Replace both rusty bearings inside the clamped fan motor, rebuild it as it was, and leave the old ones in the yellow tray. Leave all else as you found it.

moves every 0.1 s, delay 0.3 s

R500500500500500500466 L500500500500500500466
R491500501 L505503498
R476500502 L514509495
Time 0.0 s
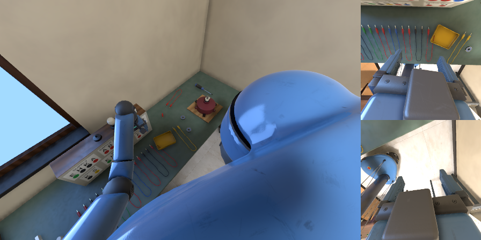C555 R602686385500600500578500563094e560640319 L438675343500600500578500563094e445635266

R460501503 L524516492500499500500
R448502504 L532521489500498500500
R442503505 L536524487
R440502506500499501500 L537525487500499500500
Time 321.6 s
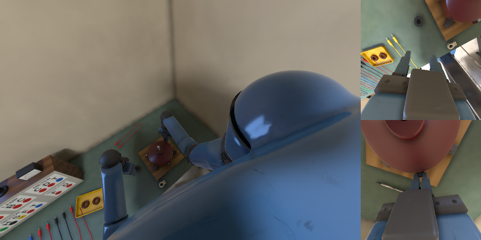C555 R473727360493598480406500533010e517649305 L429693295500600500599500488052e447654219

hold
R500498500
R500494500
R500491499
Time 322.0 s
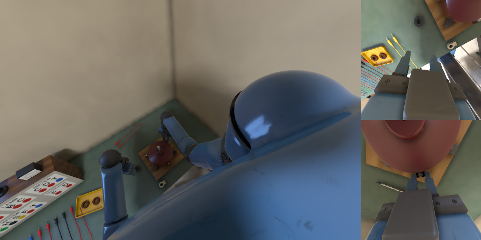C555 R473727359493598480406500533024e517649305 L429693295500600500599500488052e447654219

R500491499
R500493500
R500497500
hold
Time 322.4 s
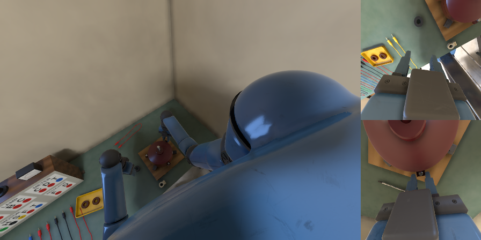C555 R473724359493598480406500533024e517649304 L429693295500600500599500488052e447654219

hold
R503495509500501500500
R507491517500504499500
R509493516501513497500
R510497511501524495528
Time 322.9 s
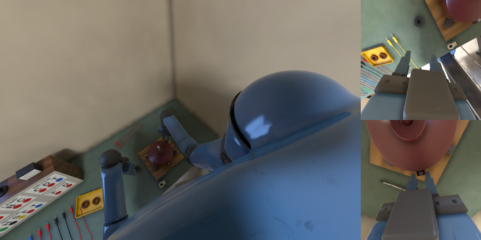C555 R473723359493598480406500533024e517650304 L429693295500600500599500488052e447654219

R512499506501534493500
R512500504501540492500
R513501504502543492500
R513501504502544493500
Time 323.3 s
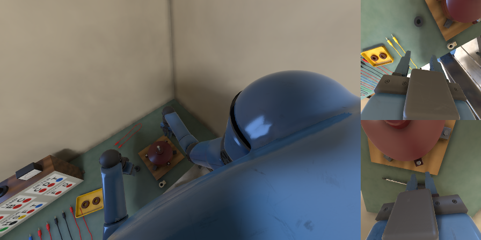C555 R477720365493598482414503551024e518649306 L429693294500600500599500488052e447654219

R513502503502544494500
R513502504502544494500
R513502503502544495500
R513501504502544496500
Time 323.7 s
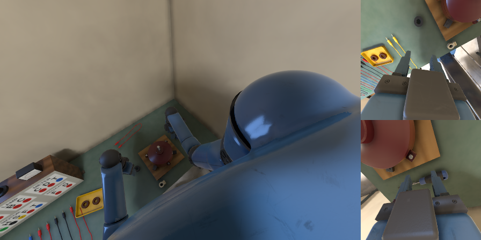C555 R482721368495599489462509592052e520650304 L429693295500600500599500488052e447654220

R513501503502544496500
R513501503503542496500
R511501503503535497500
R508501502502526498500
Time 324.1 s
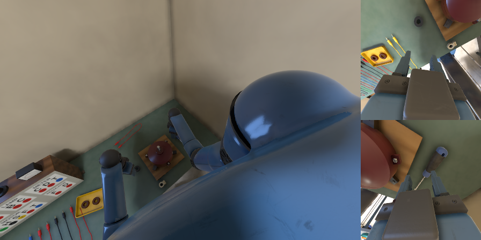C555 R488722369497600495528506596052e522651300 L429693295500600500599500488052e447654219

R504500501501515499500
hold
hold
hold
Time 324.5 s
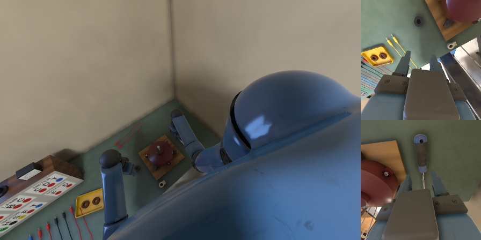C555 R492722370500600500573500568052e524652298 L429693295500600500599500488052e447654219

R499509503500500500500
R499519506500501500500
R499525505
R499527502
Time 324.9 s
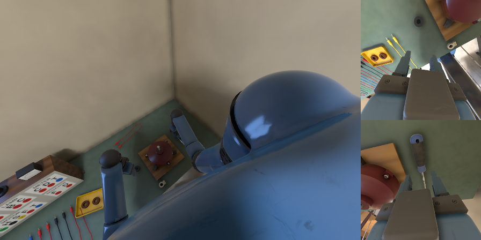C555 R493722371500600500576500565052e524652298 L429693295500600500599500488052e447654219

R500523500
R500517500
R500511500
R500508499
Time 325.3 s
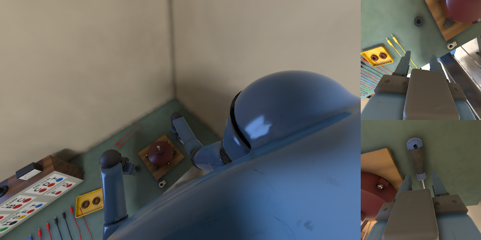C555 R492732372500600500577500564052e522651302 L429693294500600500599500488052e447654219

R500504500
hold
hold
R500500500500501500466
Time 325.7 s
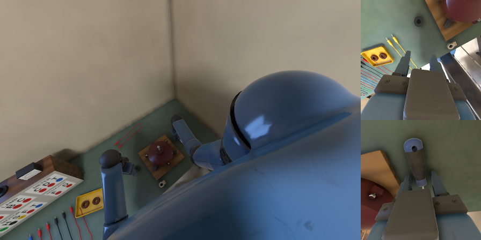C555 R492738372500600500577500564052e521650304 L429693295500600500599500488052e447654219

hold
hold
hold
hold
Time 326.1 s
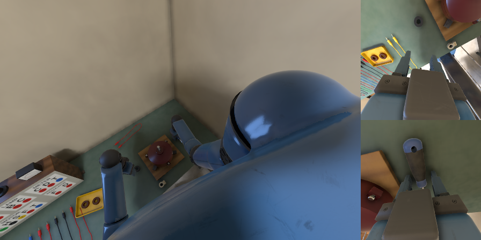C555 R492739372500600500577500564051e521650304 L429693295500600500599500488052e447654219

hold
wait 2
R500485500 L506494511500499497500
R500471500 L513488524500498493500
R500464500500499501500 L518483535501498490500
